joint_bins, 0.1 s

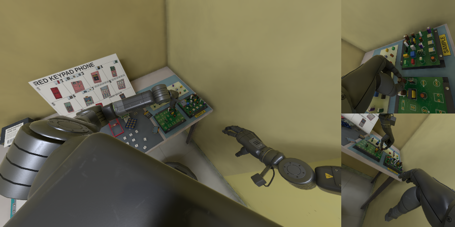R joints -66 131 16 134 -42 -33 127, 330 -148 905, 19 23 -95, 63 72 30, 96, tips 15 -12 123, 21 106 124, 4 106 125, -13 107 122, -28 104 102. L joints 26 42 -43 115 21 -76 50, 445 198 855, 0 0 -100, -100 1 0, 5, tips 15 -31 124, 16 -58 125, 7 -45 63, -10 -42 56, -22 -41 51. Torso joints 345. Base. Head 26 57. Camera 59 30 1423, 48 24 -85, 44 -90 -1

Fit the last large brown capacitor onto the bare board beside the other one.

128 128 128 128 128 128 128 255 128 128 128 128 128 128 128 128 128 128 128 128 128 128 128 128 127 127 128 126 126 129 0 128 128 128 128 128 128 128 128 128 128 128 128 128 128 128 128 128 128 128 128 128
